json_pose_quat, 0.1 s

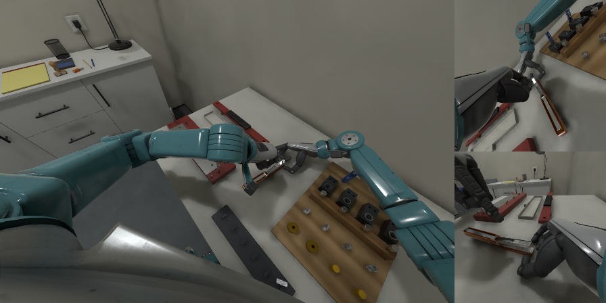R 518 -64 -2, -57 42 -71, 60 80 0, 21, tips 17 22 106, 17 72 107, 6 43 75. L 435 3 75, 7 -5 -100, -80 60 -8, 0, tips 26 -80 92, 22 -107 124, 6 -43 74. Base. Camera 174 24 487, 56 20 -80, 33 -94 0
{"right": {"position": [0.518, -0.064, -0.002], "rotation": [0.364, -0.290, -0.877, -0.120], "gripper": 0.021, "thumb": [0.017, 0.022, 0.106], "index": [0.017, 0.072, 0.107], "middle": [0.006, 0.043, 0.075]}, "left": {"position": [0.435, 0.003, 0.075], "rotation": [0.019, -0.448, 0.893, -0.037], "gripper": 0.000, "thumb": [0.026, -0.080, 0.092], "index": [0.022, -0.107, 0.124], "middle": [0.006, -0.043, 0.074]}, "base": [0.000, 0.000, 0.000]}

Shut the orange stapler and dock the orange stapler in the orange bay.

{"right": {"gripper": 0.014, "thumb": [0.017, 0.027, 0.106], "index": [0.017, 0.068, 0.108], "middle": [0.006, 0.043, 0.074]}, "left": {"position": [0.432, 0.006, 0.074], "rotation": [0.021, -0.403, 0.914, -0.039], "gripper": 0.031, "thumb": [0.015, -0.021, 0.125], "index": [0.015, -0.095, 0.125]}}
